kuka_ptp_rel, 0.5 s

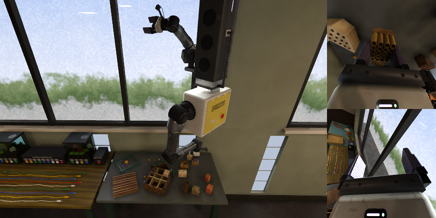R joints 142 -8 -60 60 56 -75 17, 399 175 1212, 90 44 -1, 36 -72 59, 94. L joints 10 6 -92 92 9 -85 -42, 100 -83 111, 0 -1 -100, -73 68 0, 50. Torso joints 703. Base. Camera -566 891 1189, 67 -59 -44, -66 -75 0

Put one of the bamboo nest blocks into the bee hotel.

R: PTP_REL {A1 0.01, A2 0.00, A3 0.00, A4 -0.04, A5 0.02, A6 0.01, A7 -0.05}
L: PTP_REL {A1 5.24, A2 14.29, A3 1.38, A4 18.35, A5 5.07, A6 -4.18, A7 -6.11}
L: GRIP(40.2)
